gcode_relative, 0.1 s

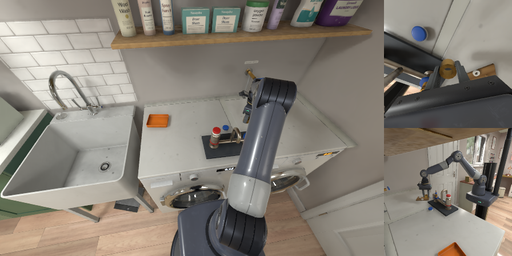R 578 -292 105, 0 0 -100, 68 -73 0, 37. Camera 19 139 722, 66 -11 -75, -17 -99 0

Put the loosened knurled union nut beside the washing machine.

G91 G1 X11.2 Y-2.9 Z-15.1 A0.0 B0.2 C-10.5 S26.7
